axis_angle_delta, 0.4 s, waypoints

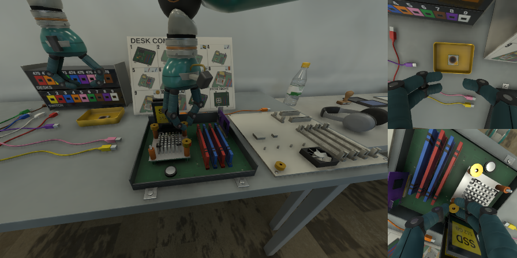R 485 -31 70, 1 0 -100, -50 86 0, 8, tips 0 -13 145, 12 12 146, -12 13 147. L 647 263 126, 9 1 -100, 6 -100 -1, 33, tips 0 26 130, 12 -24 131, -12 -25 131. Base. Head -8 33. Camera 196 -13 235, 83 -12 -54, -14 -99 0

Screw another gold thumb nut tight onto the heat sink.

right position: -0.2 0.0 0.0; rotation: 0.00 0.00 -1.00 45.6; gripper: 0.0; thumb: 0.0 0.6 -0.2; index: 0.0 -0.4 -0.2; middle: 0.0 -0.4 -0.2
left position: 0.0 0.0 0.0; rotation: 0.58 0.61 0.54 0.2; gripper: 3.3; thumb: 0.0 0.0 0.0; index: 0.0 0.0 0.0; middle: 0.0 0.0 0.0
base: 0.0 0.0 0.0
